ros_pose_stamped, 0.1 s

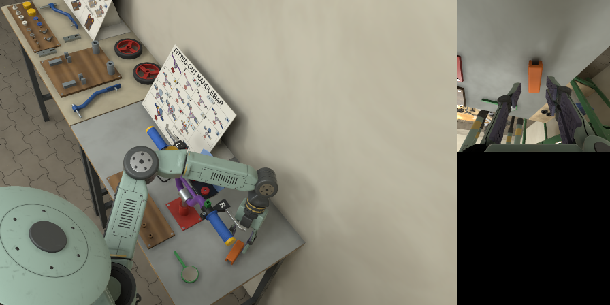R 664 24 66, -33 -17 -93, 46 -89 0, 46. Base. Camera 168 -351 1263, 44 45 -78, 82 -56 14
pose: {position: {x: 0.6635, y: 0.0238, z: 0.0665}, orientation: {x: 0.955, y: 0.230, z: -0.184, w: 0.044}}
gripper: {position: 0.0463}
base: {forward: 0.0000, left: 0.0000, turn_left: 0.000}

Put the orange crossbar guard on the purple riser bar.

pose: {position: {x: 0.6626, y: 0.0231, z: 0.0635}, orientation: {x: 0.955, y: 0.228, z: -0.184, w: 0.044}}
